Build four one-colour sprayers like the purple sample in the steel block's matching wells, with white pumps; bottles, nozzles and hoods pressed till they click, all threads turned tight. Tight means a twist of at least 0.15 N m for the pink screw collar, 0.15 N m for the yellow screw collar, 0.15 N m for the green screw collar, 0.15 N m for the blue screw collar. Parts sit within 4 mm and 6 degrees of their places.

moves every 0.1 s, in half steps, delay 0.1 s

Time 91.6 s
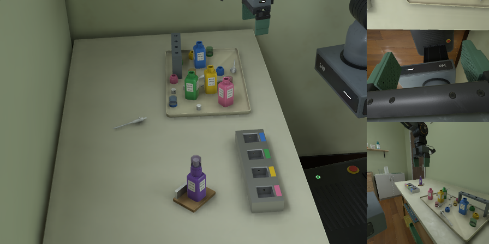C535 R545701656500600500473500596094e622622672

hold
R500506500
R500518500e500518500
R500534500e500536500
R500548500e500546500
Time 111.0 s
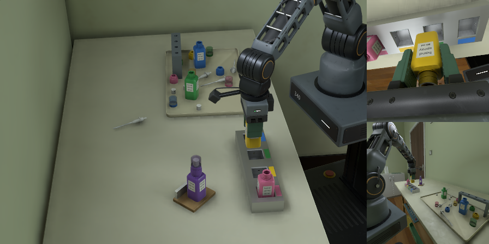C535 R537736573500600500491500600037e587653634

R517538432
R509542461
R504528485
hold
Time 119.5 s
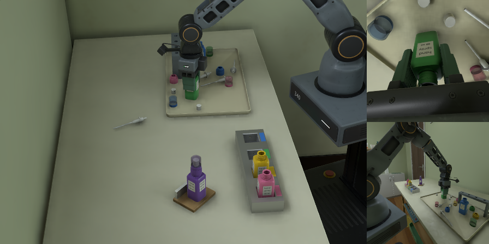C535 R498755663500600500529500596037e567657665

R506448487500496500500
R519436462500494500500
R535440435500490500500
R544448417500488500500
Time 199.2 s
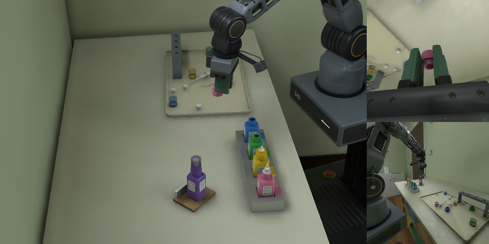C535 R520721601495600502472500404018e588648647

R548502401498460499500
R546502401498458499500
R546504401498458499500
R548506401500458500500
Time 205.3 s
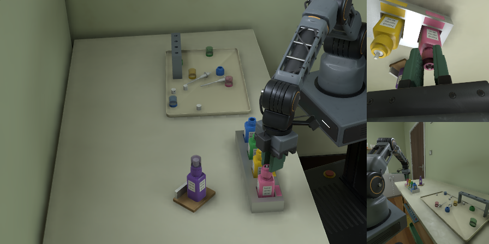C535 R545739543495600497554500416019e587667616

hold
hold
hold
hold
R488510492504500495500
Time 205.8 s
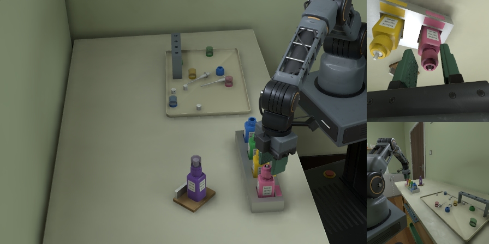C535 R545740543495600497554500416037e587667615

R477520485507500490500
R478520488
hold
hold
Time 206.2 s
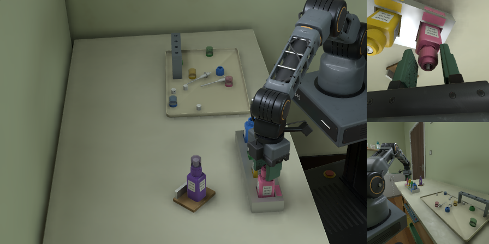C535 R542743541500600500554500416037e584673612

hold
R501500498500542500500
R500500500500586500500
R500500500500604500500
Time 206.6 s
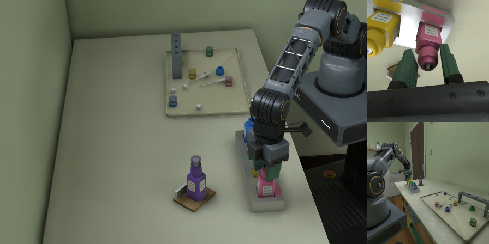C535 R542743541500600500545500411037e584673612

R500500500500604500500
R500500500500604500500
R500500500500598500500
R500500500500564500500
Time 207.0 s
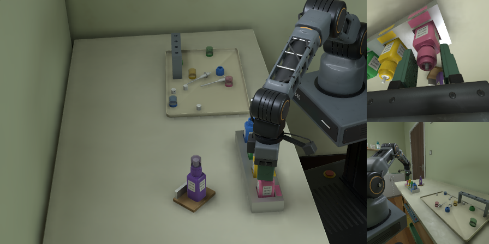C535 R542743541500600500471500404037e584673612

hold
hold
R500500500502500501483
hold
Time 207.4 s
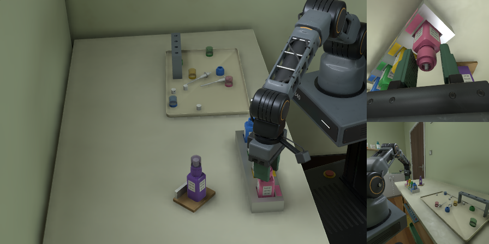C535 R542743541500600500446500416037e583673612

hold
hold
hold
R499498498498498501500
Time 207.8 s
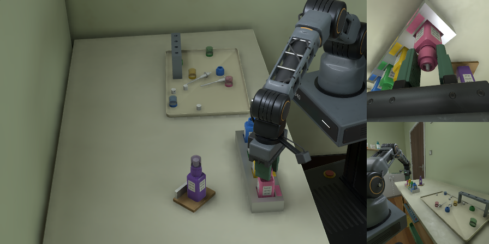C535 R542743541500600501445501416027e584674611

R499500498498506501492
R499500498499544502500
R499500498499586502500
R499500498498606501500
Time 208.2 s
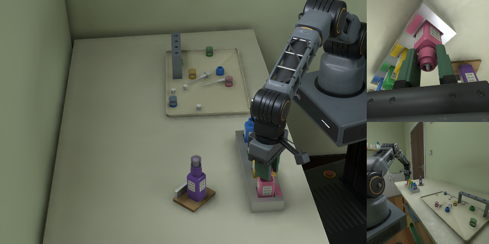C535 R542743541500600501436501424027e584673611

R499500498498612501500
R499500498499612502500
R499500498499612502500
R499500498499612502500
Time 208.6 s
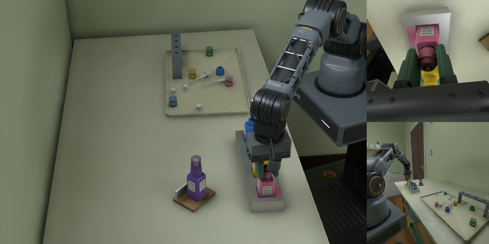C535 R542743541501600501400501492027e584673611

R499500498499612502500
R496500499499612502500
R496500499499612502500
R496500499499612502500
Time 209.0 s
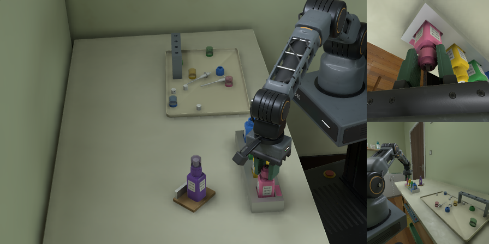C535 R542743541501600500425500566027e584673612

R498500499501612502500
R498500499501612502500
R498500499501612502500
R498500499499612502500
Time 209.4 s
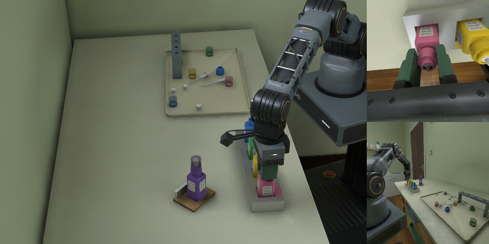C535 R542743541501600500496500600027e584673612

R498500499499612502500
R498500499499612502500
R498500499499612502500
R498500499500612500500
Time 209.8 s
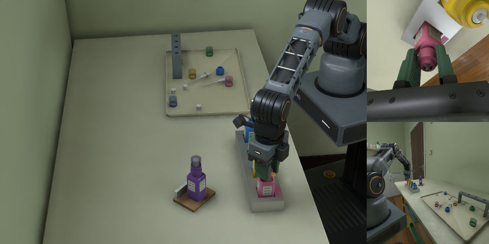C535 R542743541500600500570500571027e584673612

R498500499500610500500
R498500499499610502500
R498500499499604502500
R498500499499566502500
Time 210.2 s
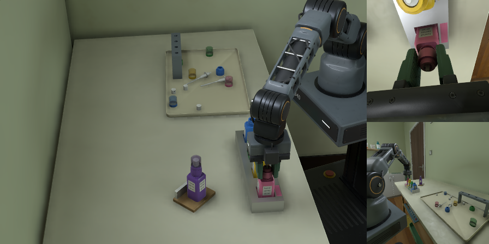C535 R542743541500600500600500499027e584673612

R498500499499526502500
hold
hold
R498500499502498501510
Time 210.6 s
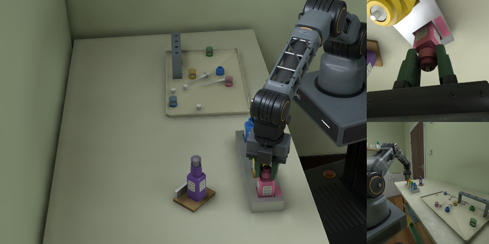C535 R542743541500600500595500469027e584673612

hold
hold
hold
R500500500500492500500
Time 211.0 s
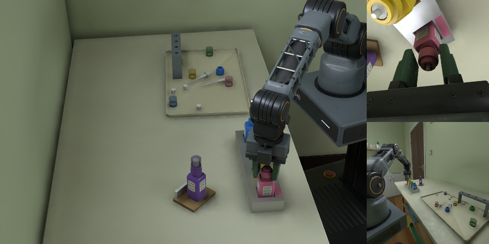C535 R542743541500600501595500469037e583674611

R500498500500454500500
R500498500500414500500
R502500501498394499500
R500500500500390500500
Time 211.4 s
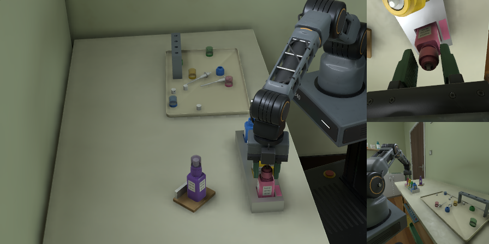C535 R542743541500600501600500500037e584674611

R499500502500388500500
R500500500501388498500
R500500500501390498500
R500500500501390498500
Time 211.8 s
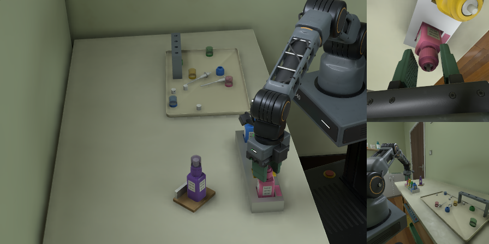C535 R542743541500600500569500573037e584673612

R500500500500388500500
R500500500500388500500
R500500500500388500500
R500500500501390498500
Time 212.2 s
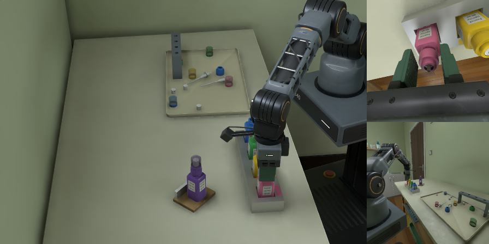C535 R542743541500600500495500600037e584673611

R499500502501390498500
R499500502500390500500
R500500500500388500500
R500498500500388500500
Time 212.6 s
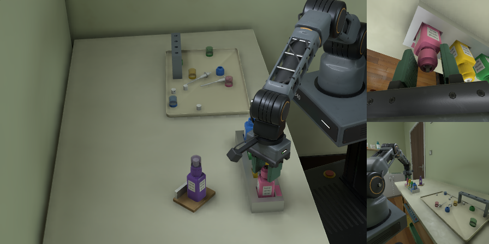C535 R542743541500600500424500565037e584673612

R500500500501388498500
R500500500501390498500
R500500500500390500500
R500500500500388500500
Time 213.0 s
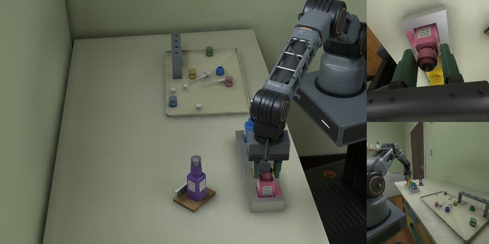C535 R542743541500600500401500490037e583674611

R500498500500388500500
R500500500500396500500
R500500500500434500500
hold
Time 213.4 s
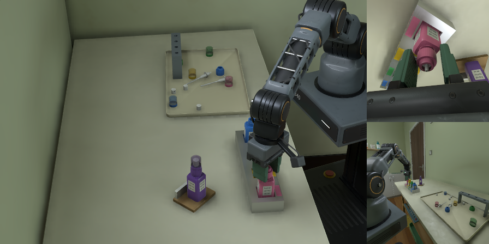C535 R542743541500600500438500422037e584673611

hold
R500500500500500500483
hold
hold
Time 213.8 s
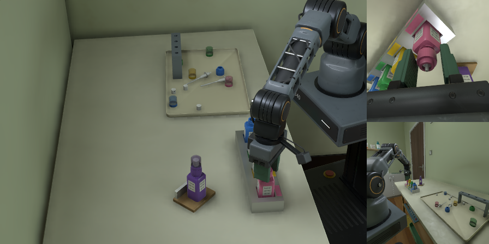C535 R542743541500600500447500415037e584673611

hold
hold
hold
R498500499500508500492
R498500499500546500500
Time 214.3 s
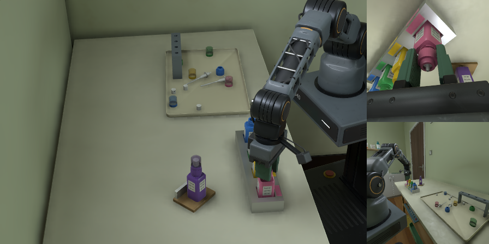C535 R542743541500600501447500415027e584673611

R498500499499586502500
R498500499499608502500
R499500498499612502500
R499500498499612502500
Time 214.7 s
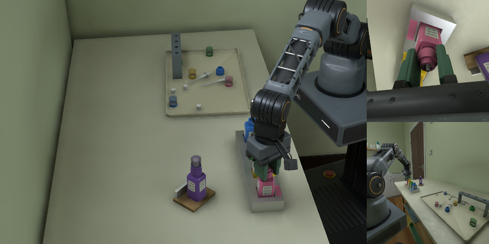C535 R542743541500600501412500452027e584673611

R499500498499612502500
R499500498499612502500
R498500499499612502500
R498500499499612502500
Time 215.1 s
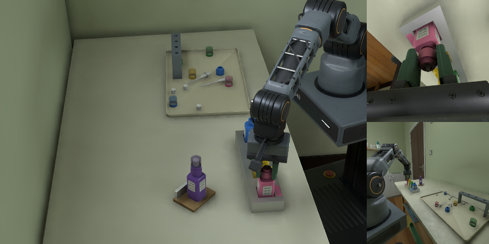C535 R542743541501600501405500531027e584674611

R498500499499612502500
R496500499499612502500
R498500499501612502500
R498500499501612502500
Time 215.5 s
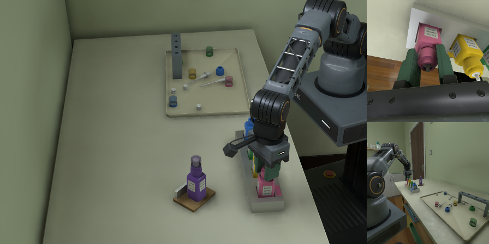C535 R542744541501600500457500590027e583673612

R498500499501610502500
R498500499499610502500
R498500499499612502500
R498500499499612502500
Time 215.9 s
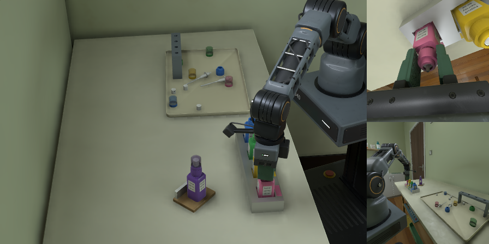C535 R542744541500600500535500594027e584673612

R498500499501610502500
R498500499499610502500
R498500499499612502500
R498500499500612500500
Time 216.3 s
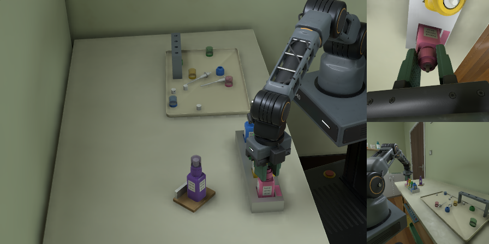C535 R542744541500600500592500539027e584673611

R498500499499604502500
R498500499499566502500
hold
hold
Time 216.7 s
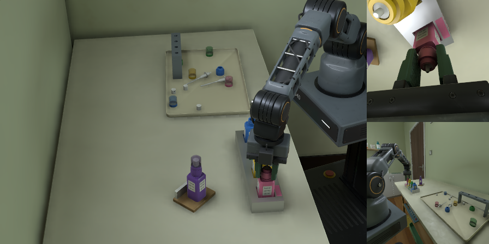C535 R542744541500600500596500472027e584673611

hold
R498500499500500500510
hold
hold
hold
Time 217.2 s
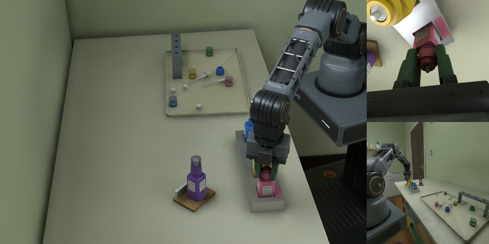C535 R542744541501600500595499470027e583673611

hold
hold
R500500500500474500500
R500500500500432500500
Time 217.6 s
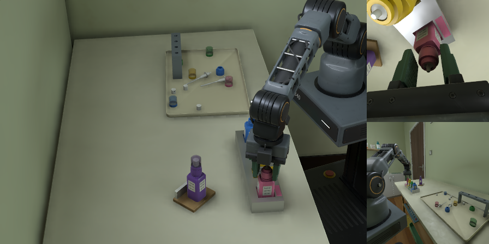C535 R542744541500600500595500470037e583674611

R500500500500400500500
R502500501500388500500
R500500500500386500500
R500498500500386500500
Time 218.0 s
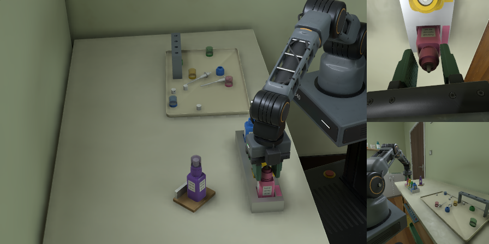C535 R542744541500600500595500532037e584674611

R500500500501388498500
R500500500501388498500
R500500500500388500500
R499500502500388500500
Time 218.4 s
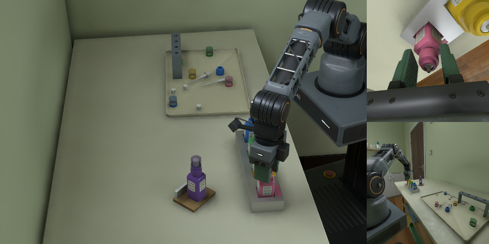C535 R542744541500600500541500591037e583674611

R499500502500386500500
R500500500501386498500
R500498500501388498500
R500500500500388500500
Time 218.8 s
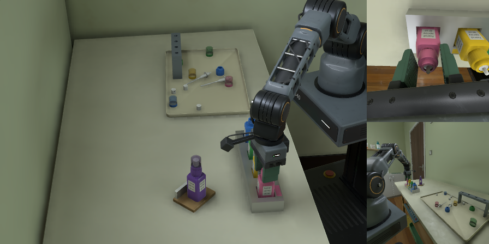C535 R542744541500600500461500592037e584673611

R500500500500388500500
R500500500500386500500
R500500500501386498500
R500500500501388498500
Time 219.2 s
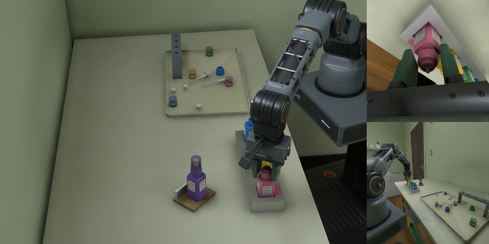C535 R542744541500600500406500534037e584673611

R500500500500388500500
R500500500500388500500
R500498500500386500500
R500500500500386500500
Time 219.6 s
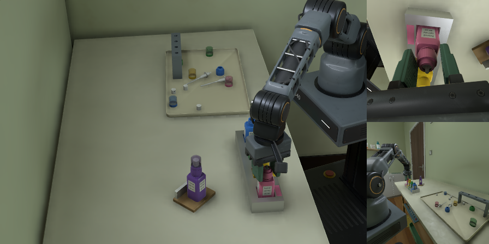C535 R542744541500600500411500454037e584674611

R500500500500388500500
R500500500500388500500
R500500500501388498500
R499500502501388498500
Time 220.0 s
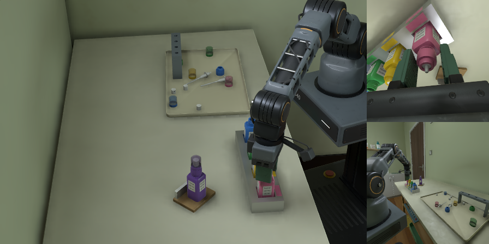C535 R542744541500600500473500404037e584674611

R499500502500386500500
R500500500500386500500
R500498500500412500500
R500500500500456500500
